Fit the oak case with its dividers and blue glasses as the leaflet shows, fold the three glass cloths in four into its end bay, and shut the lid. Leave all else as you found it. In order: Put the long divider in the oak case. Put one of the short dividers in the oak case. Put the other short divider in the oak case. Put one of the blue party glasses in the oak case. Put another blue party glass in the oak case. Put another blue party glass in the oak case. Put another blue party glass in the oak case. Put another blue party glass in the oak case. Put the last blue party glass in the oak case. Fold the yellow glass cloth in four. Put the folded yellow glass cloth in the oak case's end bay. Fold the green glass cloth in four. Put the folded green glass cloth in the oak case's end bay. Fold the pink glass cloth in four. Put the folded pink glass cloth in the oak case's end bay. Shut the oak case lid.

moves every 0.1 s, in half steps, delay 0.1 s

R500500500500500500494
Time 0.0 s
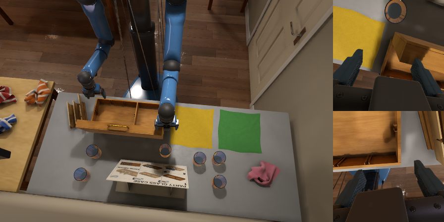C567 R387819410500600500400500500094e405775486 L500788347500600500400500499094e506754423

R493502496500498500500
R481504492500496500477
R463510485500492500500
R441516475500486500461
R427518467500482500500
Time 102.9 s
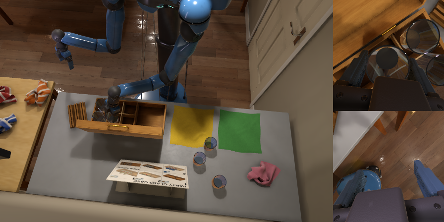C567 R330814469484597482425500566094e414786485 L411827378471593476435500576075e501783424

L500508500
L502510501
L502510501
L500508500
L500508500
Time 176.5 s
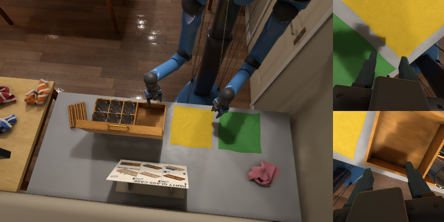C567 R485815396507599486412499453059e528780464 L576824382492600495458501591044e629779446

R557516474504466502496 L485510485504520497496
R553518474504466502500 L487514486502520496500
R548518474504466505496 L487516486502520496500
R547518475503466506500 L487522486502520496500
R546520477502466505496 L485526485500520496500
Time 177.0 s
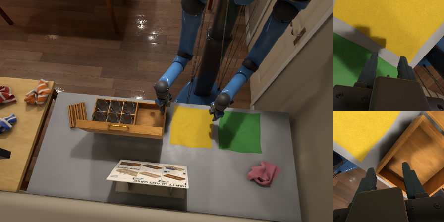C567 R499820388506600493432499427051e529780463 L572828378495600499477500597040e624777440

R546520477503466504500 L487528486499522497500
R547520475504466505496 L485528485499522497500
R546520473503466506500 L487528486499520497500
R546522475503466506497 L487528486501520498500
R545526476503466504500 L487530486501520498500
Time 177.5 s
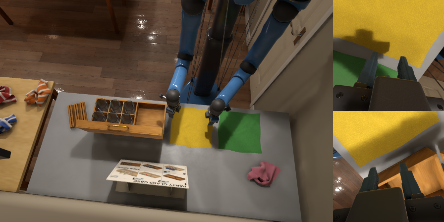C567 R512826381502600498459499409040e529780459 L568836374498600500497500600040e619775435

R539534478503466504500 L487530486499518497500
R528550481502470501500 L491534491499514497500
R519566485500474500500 L494536494500508500500
R512568491498482499500 L496538498500504500500
R506560494498490499500 L500536500
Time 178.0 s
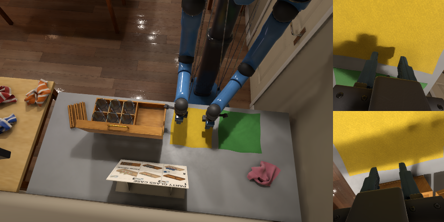C567 R520838376500600501485501401040e530780456 L566845371500600500510500600040e616774432

R504550497 L500530500
R502544501500498500500 L500526500
R500536500 L500520500
R500526500 L502516501
R500516500 L500510500
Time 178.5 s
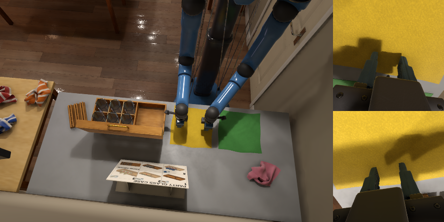C567 R521853376500600501490501400040e530779453 L566853371500600500510500599040e615772430

R500510500 L500506500
R500504500
hold
hold
R499502502
R499504502 L500502500
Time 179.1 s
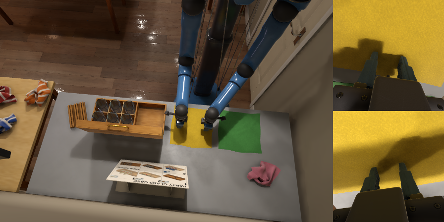C567 R521855376500600500490500401040e530779453 L566855371500600500510500599040e614772430

R500504500
R500504500 L500502500
R500506500
R500506500 L500502500
R500506500
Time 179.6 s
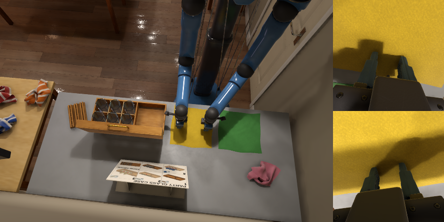C567 R521856376500600500490500401040e529779453 L566855371500600500510500599040e614772430

R500506500 L499502502
R500508500
L500502500
R500506500500500500496 L501504498500500500495
hold
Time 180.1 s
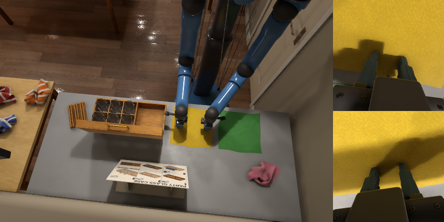C567 R521856376500600500490500401040e529779453 L566856371500600500510500599040e614772430

R500506500500500500495 L499504497
hold
L500504500
hold
R501506503500500500495 L500504500500500500495
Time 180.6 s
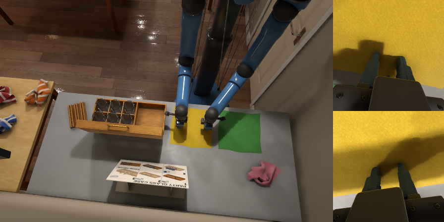C567 R521856375500600500490500401035e529779453 L566856371500600500510500599035e614772429

hold
hold
hold
R500508500501500498495 L500502500500500500495
hold
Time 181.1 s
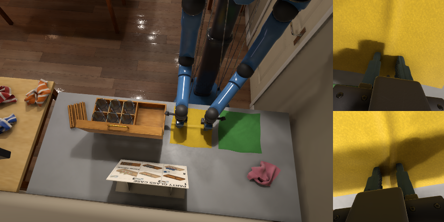C567 R521856376500600500490500401026e529779453 L566856371500600500510500599025e614772429

R500506500 L500504500
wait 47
R499508502500500500495 L500506500500500500495
L500504500
R500506500
hold
L501504498500500500497
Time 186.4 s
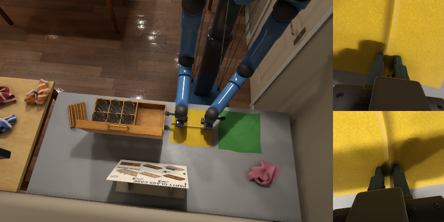C567 R521856376500600500490500401021e529779453 L566856371500600500510500599021e614772429

hold
R500508500500500500495 L500504500500500500497
hold
R499506502500500500497 L501504498500500500497
hold
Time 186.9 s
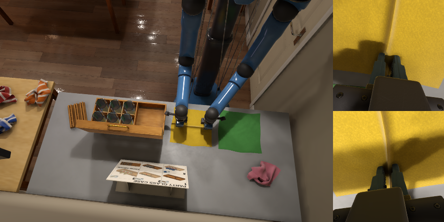C567 R521856375500600500490500401013e529779453 L566856371500600500510500599013e614772429

R499506502500500500497 L500504500500500500497
hold
hold
R500508500 L500506500
R500508500502500501497 L500506500500500500497
R500506500 L500504500500500500504
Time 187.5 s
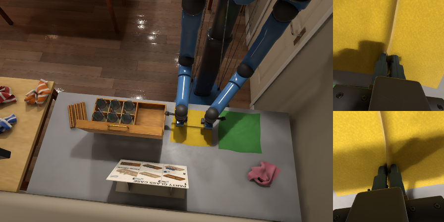C567 R521856376500600499490499401006e529779453 L566856371499600500510500599007e614772429

hold
hold
R499508502 L500506500501500498490
hold
R499506502
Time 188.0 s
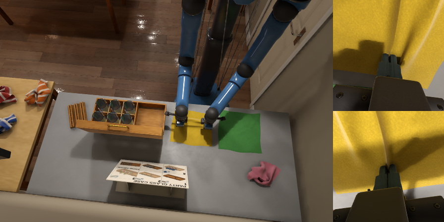C567 R521856375500600500490500401006e529779453 L566856371500600500510500599002e614772429

L503504499500500500500
hold
L502506501
R499508502
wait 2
R499506502
hold
L502504501
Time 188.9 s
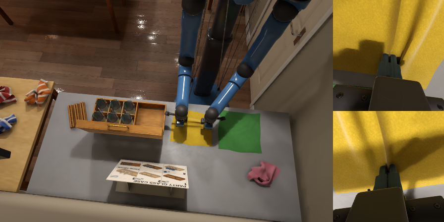C567 R521856375500600500490500401006e529779453 L566856371500600500510500599002e614772429

R499508502
hold
R499506502
L500506500
hold
hold
R499508502 L502504501
hold
hold
R499506502 L502506501
hold
hold
hold
R499508502
hold
hold
R499506502
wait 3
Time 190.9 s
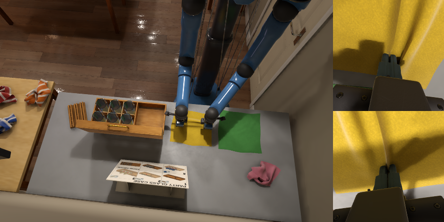C567 R521856375500600500490500401006e529779453 L566856371500600500510500599002e614772429

R499508502
hold
hold
R499506502
hold
hold
R499508502
hold
hold
R499506502
hold
hold
hold
R499508502
hold
hold
R499506502
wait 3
R499508502
hold
hold
R499506502 L502504501
R499504502 L502502501
R499500502 L503498499
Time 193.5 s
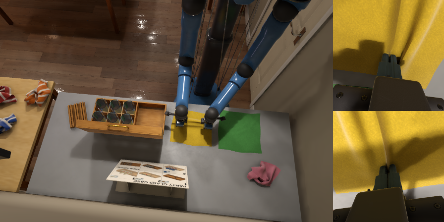C567 R521856375500600500490500401006e529779453 L566856371500600500510500599002e614772430

R499494502500500500495 L503492499
R499488502 L500486500
R502482501 L500482500
R502478501 L503478499
R501476498 L504476497
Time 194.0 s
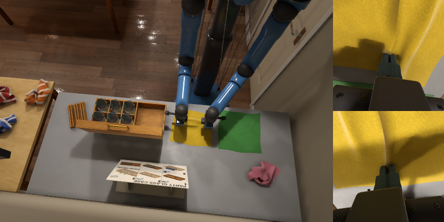C567 R521853376500600500490500401002e530779454 L566852371500600500510500599002e615773431

R503474495 L503474495
R504470493498500499500 L504470493498500499500
R505468491 L505468491
R506468489497500501500 L505468491497500501500
R507466488 L506466489496500500500
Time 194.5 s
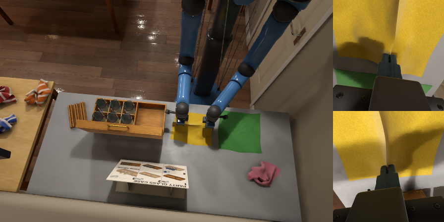C567 R522844373500600498490498401002e530779454 L567844369500600498510502599002e617774432

R507466490497500501500 L507466490
R506468489496500500500 L508468489497500501500
R507470488 L507470488497500501500
R506470485497500501500 L506470485496500500500
R508470481496500500500 L507472483
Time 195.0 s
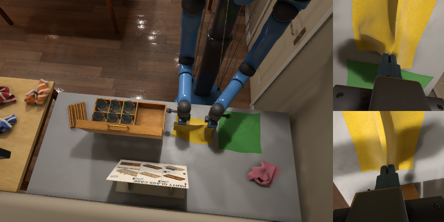C567 R524836370499600495490495401002e530779453 L569835365499600495510505599002e618774432

R509474480 L509474480496500500500
R508474477496500500500 L508474477496500500500
R509476475496500500500 L509476475496500500500
R509476475496500500500 L509476475496500500500
R509476475496500500500 L509476475496500500500
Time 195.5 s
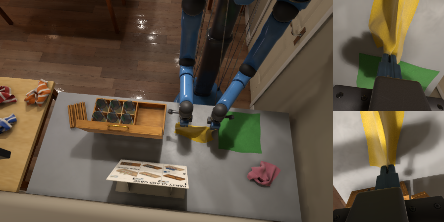C567 R526829364500600491490491401002e530778448 L571828359499600491510509599002e618773430

R508478477495500502500 L508476477496500500500
R507480479 L507480479
R508480481497500501500 L508482481497500501500
R506484485497500501500 L506484485496500500500
R505486487 L504486488
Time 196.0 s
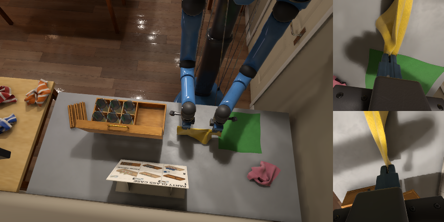C567 R528823358499599488490488401002e531777444 L573823353499599488510512599002e618772427

R503488490498500499500 L503488490
R502492492498500499500 L503492490
R501496494 L501494494497500501500
R500496496497500501500
R500498500
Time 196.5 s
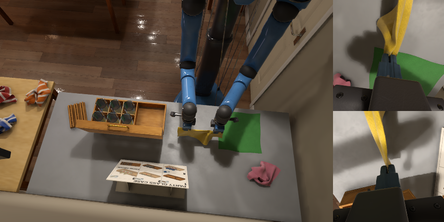C567 R529821356499599486490486401002e531777443 L574821351499599486510514599002e617772426

hold
hold
hold
L501500498
hold
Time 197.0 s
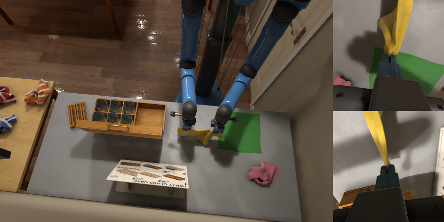C567 R529821356499599486490486402002e531777443 L574821351499599486510514599002e617772426

L500498500
hold
hold
hold
hold
hold
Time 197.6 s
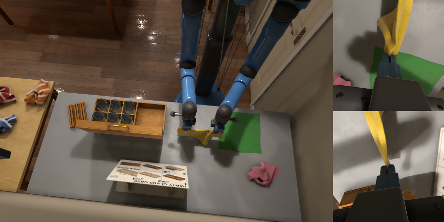C567 R529821356499599486490486402002e531777443 L574821351499599486510514599002e617772426

hold
hold
hold
hold
hold
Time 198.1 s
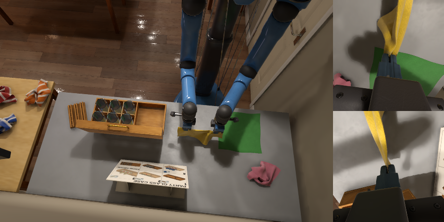C567 R529821356499599486490486402002e531777443 L574821351499599486510514599002e617772426

hold
L502500501
R501502503 L501502503
R500504504 L503504504
R502506505497500501500 L502506505497500501500
R502508508496500500500 L502508508496500500500
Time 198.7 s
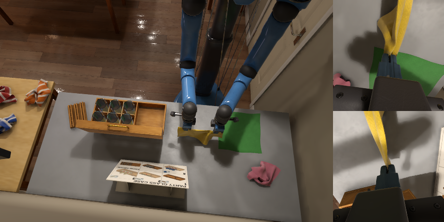C567 R529822356499599486490486402002e531777444 L574822352499599486510514598002e618772427

R501510510496500500500 L503510511496500500500
R501510512495500502500 L505512512496500500500
R503514515493500501500 L504512514495500502500
R505514516493500501500 L505514516493500501500
R505516521493500501500 L507516522493500501500
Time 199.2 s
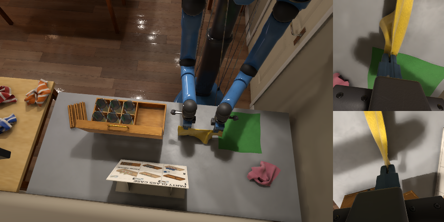C567 R530826360498598481490481402002e531779451 L575825355498598481510519598002e621775433

R505514525493500501500 L506516523493500501500
R504514527493500501500 L506514526493500501500
R505514528493500501500 L505512528493500501500
R505512528493500501500 L506514531493500501500
R505512528493500501500 L507514529493500501500
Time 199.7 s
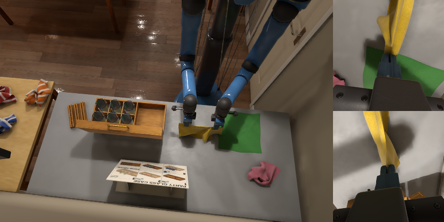C567 R531829366498597474490474404002e531780462 L576829362497597475510526596002e626778442

R505514528493500501500 L506512526493500501500
R505516528493500501500 L505514528493500501500
R504516527493500501500 L505516528493500501500
R504518527495500502500 L505518525493500501500
R505518525495500502500 L505518525494500499500
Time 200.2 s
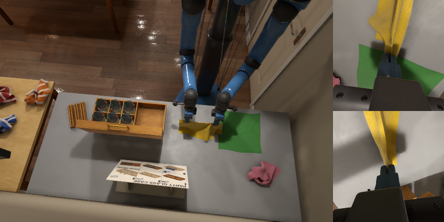C567 R532834374497595468490468406002e531780474 L578833369496595468509532594002e631780451

R503518524493500501500 L506520526496500500500
R503518524493500501500 L505520525495500502500
R505520525495500502500 L505520525493500501500
R505520525495500502500 L505518525494500499500
R504520527494500499500 L505518525496500500500
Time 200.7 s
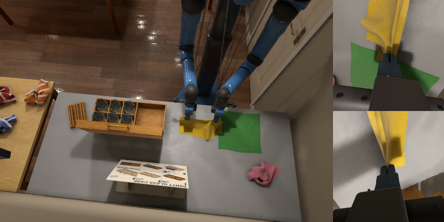C567 R534839381496593463491463408002e530780483 L579839376496593463509538592002e637781457

R502520526494500499500 L505520525495500502500
R503518524495500502500 L505520525493500501500
R505518525495500502500 L505518525493500501500
R504520527495500502500 L505518525496500500500
R503520524495500502500 L505520525496500500500
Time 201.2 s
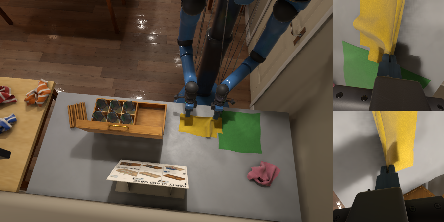C567 R535844388496591458491458410002e529778492 L580844383496590458509543590002e642780462

R503520524496500500500 L505522525495500502500
R503520524494500499500 L506520523495500502500
R503520524 L504518522496500500500
R502518522495500502500 L504518522496500500500
R503516520 L503516520
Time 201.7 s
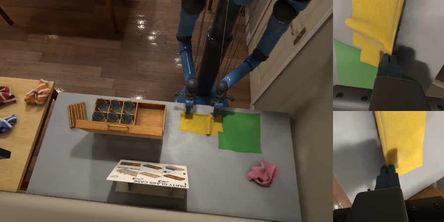C567 R536850394496589454491454412002e527776498 L582850390495588453509547588002e646780465

R502514517497500501500 L503514515497500501500
R501512514497500501500 L502514513497500501500
R501510512497500501500 L502510513498500499500
R501508510 L501506510498500499500
R501506507498500499500 L501506507
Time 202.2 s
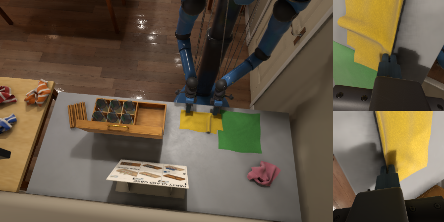C567 R536854398495587451491451413002e525775501 L582853394495587451509549587002e649780466

R500504504 L502504505498500499500
L501502503
hold
R499500502
hold
hold
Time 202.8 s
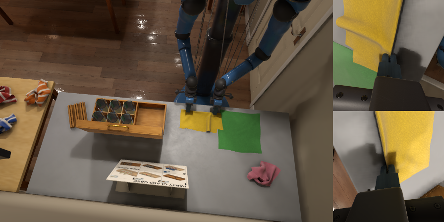C567 R537854399495587451491451414002e525774501 L582854394495587451509550586002e649780466

hold
L502500501499500502524
hold
hold
hold
hold
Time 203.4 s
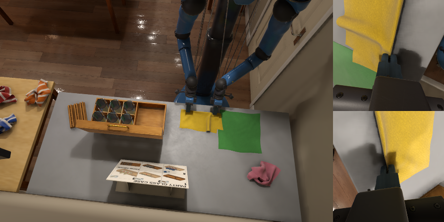C567 R537854399495587451491451414002e525774501 L582854395495587450509550586017e649780466

hold
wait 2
L499498502
L500496504
L501488507
L500482509500500500503
